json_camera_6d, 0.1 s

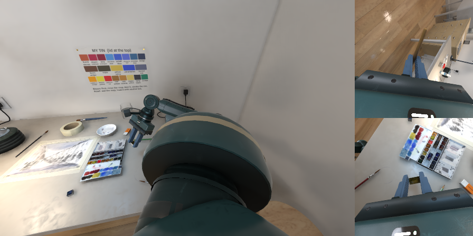R -204 113 546, -46 88 15, -75 -47 46, 28. L -460 485 -124, -68 47 57, -51 -85 10, 8. Base. Head -74 33. Camera 485, 0 -84 -55
{"right": {"position": [-0.204, 0.113, 0.546], "rotation": [-0.475, -0.093, -0.875, -0.753, -0.472, 0.458], "gripper": 0.028}, "left": {"position": [-0.460, 0.485, -0.124], "rotation": [-0.528, 0.224, -0.819, -0.513, -0.853, 0.097], "gripper": 0.008}, "base": [0.000, 0.000, 0.000], "head": [-1.296, 0.579]}

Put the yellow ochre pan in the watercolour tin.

{"right": {"position": [-0.237, 0.127, 0.537], "rotation": [-0.361, -0.054, -0.931, -0.848, -0.397, 0.352], "gripper": 0.000}, "left": {"position": [-0.459, 0.486, -0.124], "rotation": [-0.528, 0.224, -0.819, -0.512, -0.853, 0.097], "gripper": 0.000}, "base": [0.000, 0.000, 0.000], "head": [-1.296, 0.579]}
